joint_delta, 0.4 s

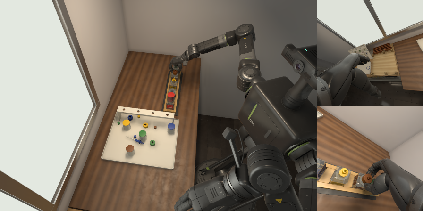R joints 79 120 -108 100 67 -28 36, 195 -688 125, 0 0 -100, 77 -64 0, 23, tips 15 26 124, 24 66 126, 6 62 125, -10 40 61, -21 40 54. L joints 108 40 -54 88 73 -112 40, 477 234 561, 0 0 -100, -100 0 0, 96, tips 15 12 123, 21 -106 124, 4 -106 125, -13 -107 122, -28 -104 102. Torso joints 359. Base. Camera 618 339 1154, -17 -59 -79, -96 28 0

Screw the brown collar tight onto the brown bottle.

R606462461559267195987485t502516496i498490497m500492497r500501496l500501497 L501499500498500500499500 T499 B500500500
